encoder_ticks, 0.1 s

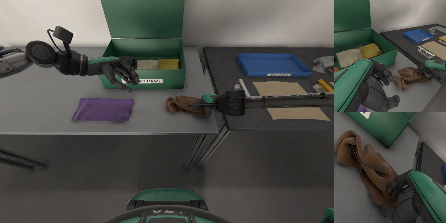R joints 106 56 -125 124 34 -55 89, 469 -161 14, 1 1 -100, 100 6 1, 26, tips 15 29 122, 21 69 125, 4 72 124, -13 70 122, -27 72 109. L joints 89 73 -86 115 117 -37 19, 467 120 182, -26 -66 -71, -93 37 0, 30, tips 15 -25 124, 21 -69 125, 4 -69 125, -13 -70 121, -28 -72 109. Torso joints 232. Base. Head 0 46. Camera 138 0 474, 59 0 -81, 0 -100 0
3250,2682,627,3455,2437,1426,3059,26,15,29,122,21,69,125,4,72,124,-13,70,122,-27,72,109,3056,2881,1066,3357,3381,1624,2267,30,15,-25,124,21,-69,125,4,-69,125,-13,-70,121,-28,-72,109,232,0,0,2048,2048,2568

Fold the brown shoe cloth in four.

3247,2682,626,3455,2433,1426,3061,17,16,35,121,21,64,123,4,68,124,-13,66,122,-28,68,109,3056,2881,1066,3356,3381,1624,2267,30,15,-24,124,21,-70,125,4,-69,125,-13,-70,122,-28,-72,109,232,0,0,2048,2048,2567
